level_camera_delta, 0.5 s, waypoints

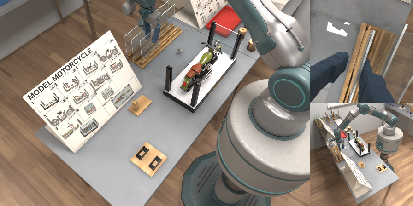R -43 811 912, 1 100 0, -78 1 62, 26. Base. Camera 1706, -2 83 55, 100 2 0

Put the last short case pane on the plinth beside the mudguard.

R501499500500500500474 B500500500
